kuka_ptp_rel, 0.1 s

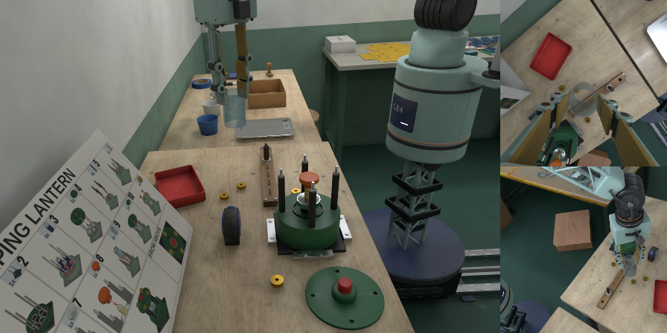R joints -13 36 94 0 50 77, 822 176 255, 1 0 -100, -90 -44 0, 57. Torso joints 233. Base. Camera 1049 998 525, -26 -83 -49, -94 33 -6

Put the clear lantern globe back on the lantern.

PTP_REL {A1 -1.51, A2 -0.32, A3 -0.45, A4 0.00, A5 0.77, A6 1.51}
GRIP(52.3)
